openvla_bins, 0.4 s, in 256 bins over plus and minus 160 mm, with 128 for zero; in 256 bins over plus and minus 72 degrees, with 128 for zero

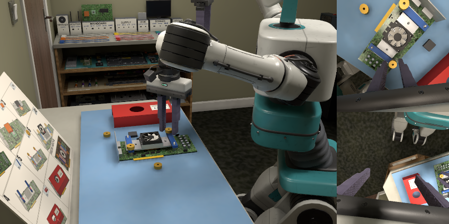R 123 -265 1228, 0 91 41, -26 40 -88, 128. L 1 51 1064, 0 91 42, -87 -21 45, 32. Base. Camera 1393, 0 -91 -41

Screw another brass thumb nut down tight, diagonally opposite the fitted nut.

128 128 128 128 128 128 255 128 128 128 128 124 126 24 128 128 128
